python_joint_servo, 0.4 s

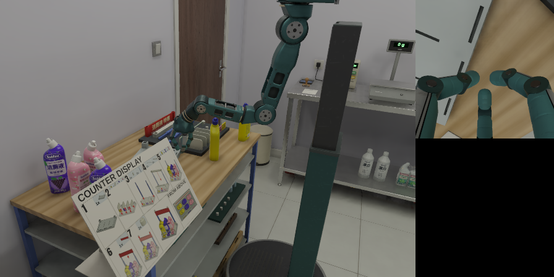R joints -23 6 97 -14 -59 -161, 483 143 91, 11 2 -99, -99 -11 -11, 17, tips 0 -17 151, 14 8 151, -15 9 151. Torso joints 838. Base. Camera -140 1268 718, 37 -84 -41, -91 -41 2
arm.servo_j([-0.403, 0.109, 1.694, -0.243, -1.028, -2.806])
arm.gripper.move(0.017)
arm.move_thumb(0.000, -0.017, 0.151)
arm.move_index(0.014, 0.008, 0.151)
arm.move_middle(-0.015, 0.009, 0.151)
torso.move(0.838)
base.move(0.000, 0.000, 0.000)

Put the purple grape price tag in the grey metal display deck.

arm.servo_j([-0.201, 0.105, 1.782, -0.306, -1.169, -2.728])
arm.gripper.move(0.020)
arm.move_thumb(0.000, -0.019, 0.152)
arm.move_index(0.016, 0.009, 0.152)
arm.move_middle(-0.016, 0.010, 0.153)
